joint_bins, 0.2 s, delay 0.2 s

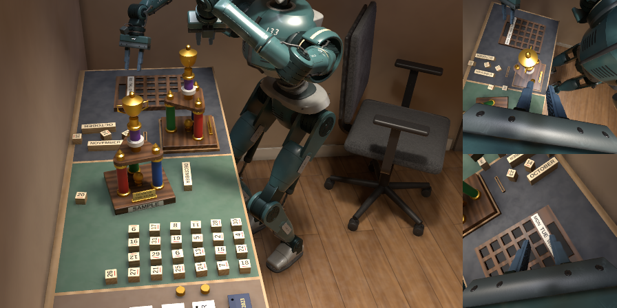R joints 73 98 -80 116 -78 57 -26, 392 -404 135, 36 30 -88, 64 -77 -1, 38. L joints 111 27 -71 84 -47 101 -48, 386 38 423, -26 -43 -87, -85 52 0, 27. Torso joints 329. Base. Camera 1368 1315 1202, -53 -60 -60, -77 63 4

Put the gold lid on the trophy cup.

128 128 128 128 128 128 128 89 128 129 128 128 128 128 128 62 128 128 128 128
